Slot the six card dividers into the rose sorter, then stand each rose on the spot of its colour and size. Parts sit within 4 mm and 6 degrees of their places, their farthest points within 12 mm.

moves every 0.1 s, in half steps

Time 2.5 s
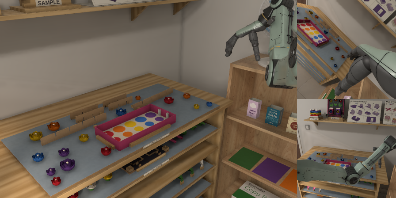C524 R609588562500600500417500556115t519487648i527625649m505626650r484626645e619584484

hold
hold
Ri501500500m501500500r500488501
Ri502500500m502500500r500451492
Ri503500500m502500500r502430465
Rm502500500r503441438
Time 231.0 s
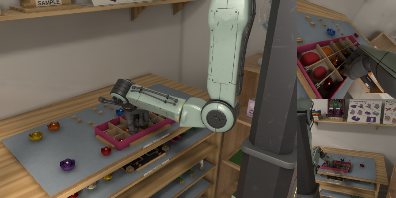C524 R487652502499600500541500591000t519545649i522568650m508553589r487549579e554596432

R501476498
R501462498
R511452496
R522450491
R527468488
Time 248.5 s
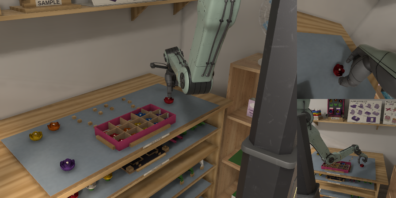C524 R530646593500600500520500598041t519515649i519597650m508553590r487549580e542587477

R510508513
hold
R498500499
hold
hold
hold
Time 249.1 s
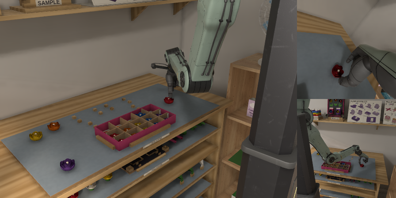C524 R531646594500600500520500598041t519515649i519597650m508553590r487549580e543586478

R494514501
R487528500
R486532499
R489532502
R494528501
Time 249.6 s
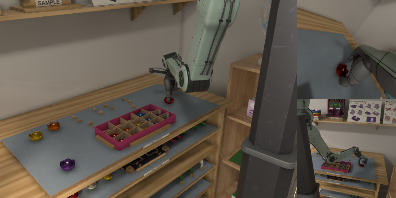C524 R529653594500600500520500598041t519515649i519597650m508553590r487549580e541585479

R497520500
R500510500
hold
hold
hold
Rt500503500i500496500
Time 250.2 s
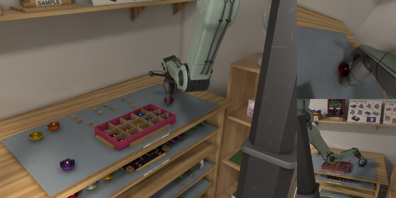C524 R528656594500600500520500598041t519515649i519597650m508553590r487549580e541585479

Rt500505500i500495500
Ri500495500
Rt500504500i500495500
Rt500504500i500495500
Rt500504500i500495500
Rt500503500i500497500m500500499r500500499
Rt501504499i501496499m500500496r500500496
